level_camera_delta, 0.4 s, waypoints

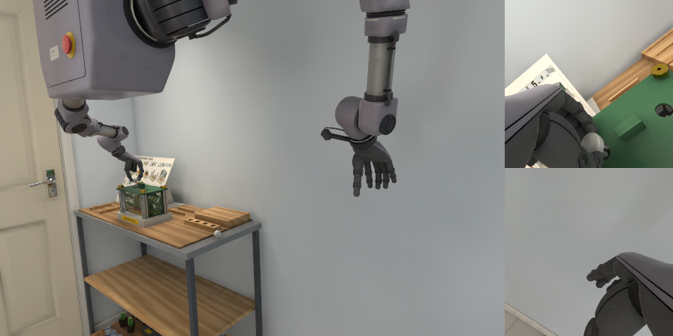R 296 185 833, 0 100 0, 66 0 75, 96, tips 15 -12 123, 26 105 124, 5 106 125, -16 106 122, -40 102 103. L -577 248 1515, 0 100 0, -66 0 -75, 21, tips 15 -28 124, 22 -65 125, 5 -65 125, -12 -43 56, -28 -40 51. Base. Camera 453, -1 14 99, 100 4 0

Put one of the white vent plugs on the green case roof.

R500500500 L500508500500500500485t502484496i499509497m500508497r500501500l500501501 B500500500
